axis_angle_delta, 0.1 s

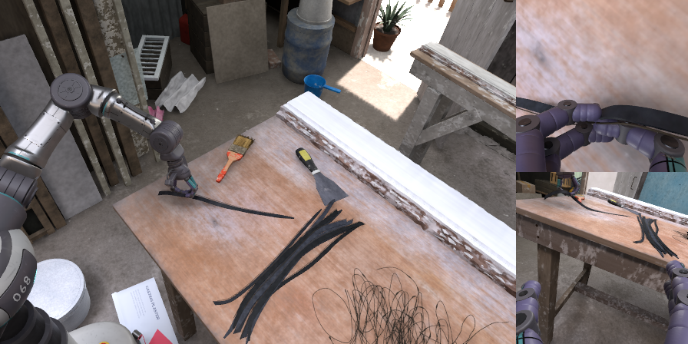R 262 -125 912, 48 86 -15, 85 -42 32, 83, tips 0 -50 96, 8 49 97, -8 49 97. L 362 305 888, 26 -27 -93, -94 14 -30, 0, tips 0 1 83, 8 -6 84, -8 4 84. Camera 536 -302 1686, 0 66 -75, 100 6 6

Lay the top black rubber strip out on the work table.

right position: 0.0 0.0 0.0
left position: -1.5 -0.1 -1.7; rotation: -0.98 0.19 -0.11 4.1; thumb: 0.0 -0.5 -0.4; index: 0.0 0.5 -0.2; middle: 0.0 0.5 -0.4
